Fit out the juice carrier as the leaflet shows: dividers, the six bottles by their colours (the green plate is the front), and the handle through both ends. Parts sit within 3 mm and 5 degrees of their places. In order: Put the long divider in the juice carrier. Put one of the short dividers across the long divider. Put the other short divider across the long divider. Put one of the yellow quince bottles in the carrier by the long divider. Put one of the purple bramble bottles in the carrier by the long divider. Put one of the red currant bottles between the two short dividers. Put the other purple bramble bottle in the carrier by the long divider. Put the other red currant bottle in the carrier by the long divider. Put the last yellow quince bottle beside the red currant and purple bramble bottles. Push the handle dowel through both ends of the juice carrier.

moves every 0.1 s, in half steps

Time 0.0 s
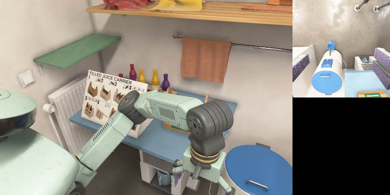C534 R529629332500600500415500553120e485608400

R500500500500500500460
R506500498494500499460
R518498498483498497460
R531494496469496494460
R543488492456496492460
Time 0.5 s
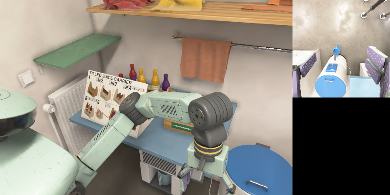C534 R534628331503599484414511550094e485612403

R550478492446494489460
R555466496439494486460
R553456500437496485460
R552450505438496484460
R547442509437496483460
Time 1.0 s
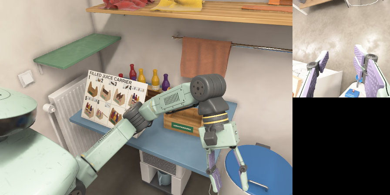C534 R548617330517573434416546530049e486630413

R542434515436498481461
R535430522438498480500
R531428527435498479500
R525426534436498478500
R520424540436500478500
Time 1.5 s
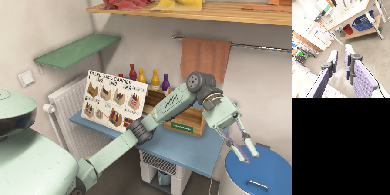C534 R557598338527521406428569494014e486652418

R512426543436500478500
R507430546436500478500
R503434551436500478500
R501440550436500478500
R497446553435498479500
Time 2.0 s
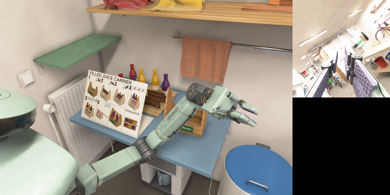C534 R558580352526460412441566453014e489675411

R495456552436498481500
R492462549435498484500
R493472543435498486500
R494480533433498490500
R495486525431496494500
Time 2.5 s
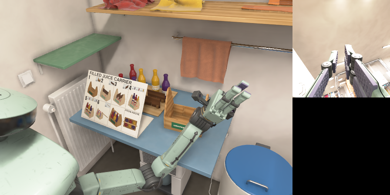C534 R557572364521415451450534420014e493697391

R497488514434494499500
R497490502434492506500
R495492496438490516500
R491490497440490522500
R484490509444488524500
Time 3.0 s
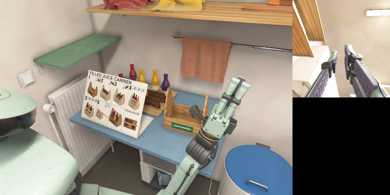C534 R556570366534406506458479412014e495708359

R478492520445486526500
R468498539443484527500
R456508557443482527500
R447522571442482525500
R441534580439482525500e509446411
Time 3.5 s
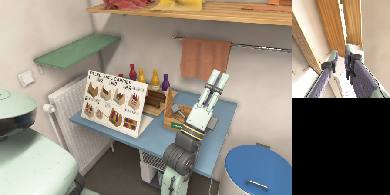C534 R546573380550433555482429431014e497702333

R433546582438482523500e508440417
R427560584437480521500e509436431
R423572582436480520500e507434437
R419580577435482518500e509428443
R415588568436482517500e509426457
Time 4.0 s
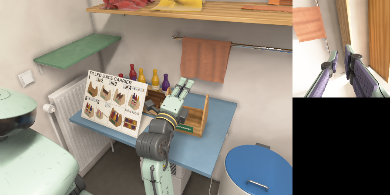C534 R527592402546485587506402480014e499687316

R413594560436482517500e511424466
R412598548435482515500e511422473
R412600538435482515500e512418482
R412600527435482515500e511416488
R411596515435482515500
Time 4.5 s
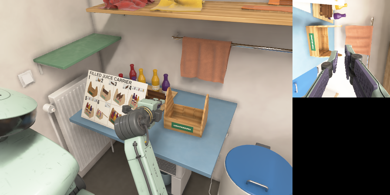C534 R503619412530543585518410539014e502667309

R409592505435484515500
R410586496437484514500
R410576489437484514500e507402517
R407566481437486514500e493380507
R404556476437488514500e495382532
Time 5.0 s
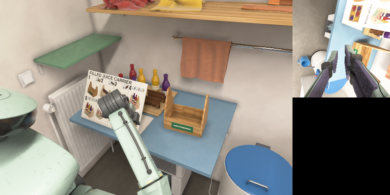C534 R478640409513586549519450584014e504642312

R397546474434490516500e508396572
R402532477441494516500
R413518482450496512500
R425506486462498509500
R441500495474500508500
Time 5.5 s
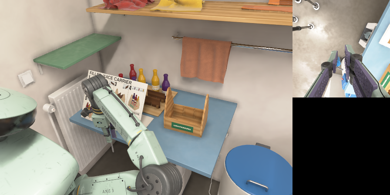C534 R455646404502600505519495598014e503617330

R463500499485502506500
R484500499
R496500501
hold
hold
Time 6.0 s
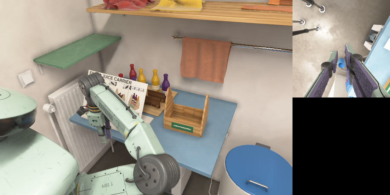C534 R451646404500600500519500598014e502613334

hold
B501500500
B506501497
B515503492
R501502502498500501500 B525504487
B535506483
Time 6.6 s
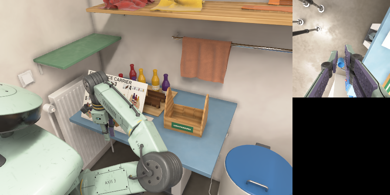C534 R455646408500600500521500598014e505613337

B543507479
R501500502 B551508474
B556509471
B561510469
B565510468
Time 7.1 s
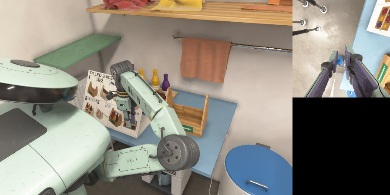C534 R477646427500600500531500595014e519613352

B567510467
B568510466
B565509467
B563509468
B558509470
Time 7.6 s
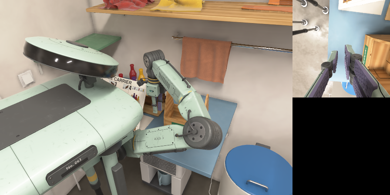C534 R508646449500600500543500590014e540613369

B552508473
B546508477
B537506481
B530505485
B520503490
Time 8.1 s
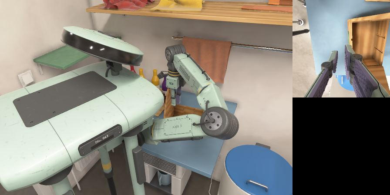C534 R529646461500600500550500587014e554613378

B509502495
hold
hold
hold
hold
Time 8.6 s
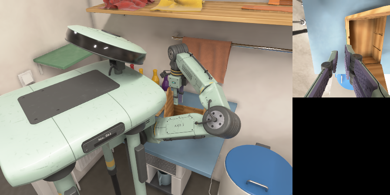C534 R531646461500600500551500586014e555613379

hold
hold
R493496510
R485492521
R472480539
R460468555
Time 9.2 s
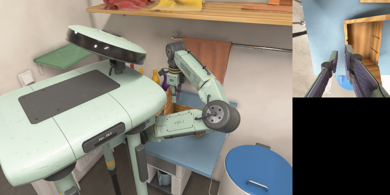C534 R527644466500600500551500586014e556608384

R451464571e517462595
R448468581e535484622
R452480589e532492632
R454490593e518492627
R455498596e511500627
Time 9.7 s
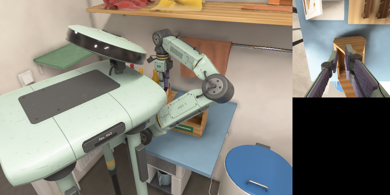C534 R516637485500600499551501586014e561601415

R457504595e498500618
R459508596e494508617
R459510596e484506607
R458512598e478512608
R458514598e474518607
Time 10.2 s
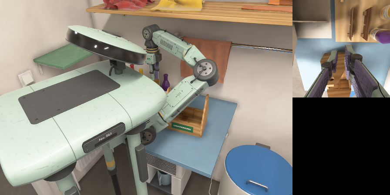C534 R503639514500600499551501586014e557603447

R457516595e467514595
R456516597
R456516594
R455520591
R453524592
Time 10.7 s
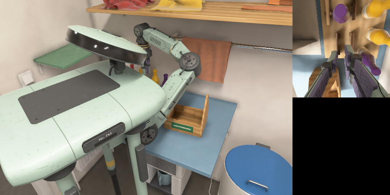C534 R490643539500600499551501586014e545605472

R451530591
R447536583e440516565
R443544575
R443548560
R446550547
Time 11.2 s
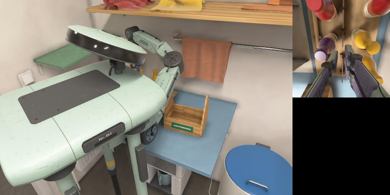C534 R476651559500600499551501586014e528611490

R456546532
R470536520
R483528510
R492522504
R499514502
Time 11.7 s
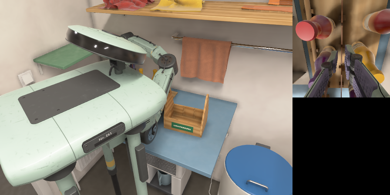C534 R467662565500600500551500586014e523616496

R500508500
hold
hold
hold
R502512501e501498498
R502526501
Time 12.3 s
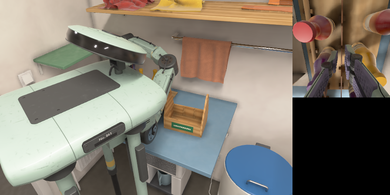C534 R467663565500600500551500586014e523617496

R502544501500502500500
R503556502
R502562501
R500562500e512522504
R498552499
